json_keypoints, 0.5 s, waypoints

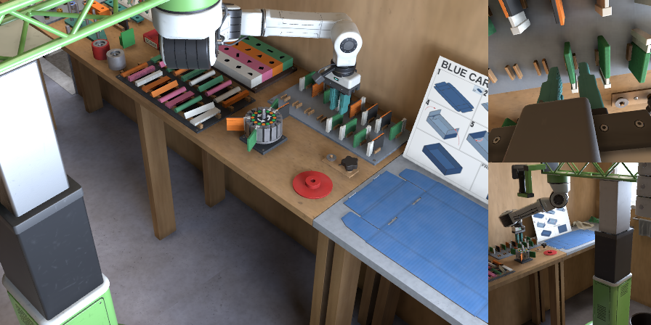R 836 -37 69, 0 0 -100, -4 -100 0, 24. Base. Camera -414 -911 1161, 53 54 -65, 70 -71 -1
{"arm": {"points": [835.8, -37.4, 189.2, 836.6, -15.2, 69.2, 835.0, -59.1, 69.1]}, "base": [0.0, 0.0, 0.000]}

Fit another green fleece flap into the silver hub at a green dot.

{"arm": {"points": [835.7, -37.5, 157.2, 836.1, -27.1, 37.2, 835.4, -47.1, 37.1]}, "base": [0.1, -0.1, 0.000]}
